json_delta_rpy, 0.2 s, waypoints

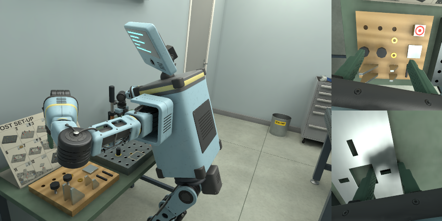R 598 -318 -16, 0 -1 -100, -4 -100 1, 42. L 378 407 207, 14 -3 -99, -21 -98 0, 80. Base. Camera -402 1018 719, 40 -85 -35, -89 -45 6

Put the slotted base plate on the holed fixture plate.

{"right": {"position": {"x": 0.0, "y": 0.0, "z": 7.0}, "grip": 0.29}, "left": {"position": {"x": 0.2, "y": -0.1, "z": 0.0}}, "base": {"forward": -0.1, "left": -0.2, "turn_left": 0.0}}
